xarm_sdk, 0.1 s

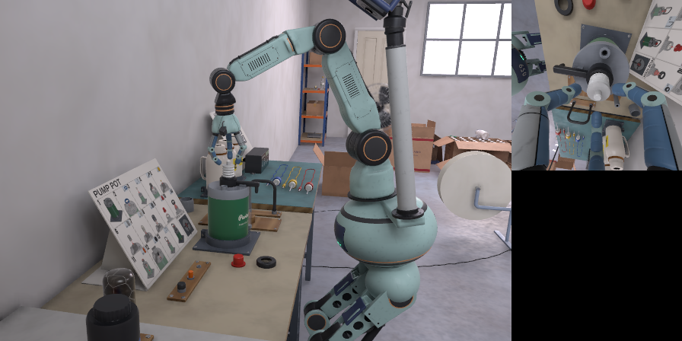R 424 42 290, -8 -11 -99, 86 -51 -1, 53, tips 0 -34 147, 30 17 147, -29 17 146. Base. Camera 319 1403 582, 1 -97 -24, -100 -2 2
arm.set_servo_cartesian([423.7, 42.3, 289.7, -179.6, 7.8, 59.2])
arm.set_gripper_position(314)
arm.move_thumb(0.0, -34.4, 146.7)
arm.move_index(30.2, 17.0, 146.6)
arm.move_middle(-29.3, 16.8, 146.1)
base.move(0.0, 0.0, 0.0)

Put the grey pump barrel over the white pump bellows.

arm.set_servo_cartesian([431.5, 29.1, 322.8, -181.1, 5.8, 59.8])
arm.set_gripper_position(423)
arm.move_thumb(0.0, -43.2, 146.7)
arm.move_index(38.1, 21.9, 146.6)
arm.move_middle(-38.1, 21.7, 147.1)
base.move(0.1, 0.1, 0.0)
